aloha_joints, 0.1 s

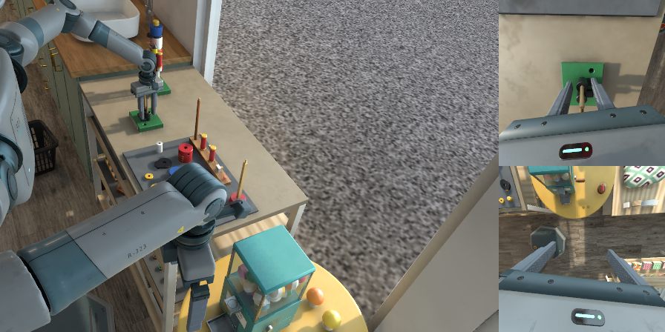R joints 3 116 7 117 118 -88 27, 408 -495 483, 0 0 -100, 0 -100 0, 128. L joints 72 72 -104 82 88 -59 -57, 515 616 58, 0 1 -100, -93 -36 -1, 47. Torso joints 895. Base. Camera 284 -872 1168, 35 66 -67, 93 -33 16
[1.260, 1.256, -1.811, 1.430, 1.534, -1.022, -0.999, 0.36, 0.058, 2.021, 0.128, 2.039, 2.056, -1.527, 0.474, 1.00, 0.895, 0.000, 0.000, 0.000]

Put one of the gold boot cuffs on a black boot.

[1.288, 1.277, -1.800, 1.491, 1.512, -1.061, -0.958, 0.36, 0.059, 2.020, 0.127, 2.039, 2.055, -1.528, 0.474, 1.00, 0.895, 0.000, 0.000, 0.000]
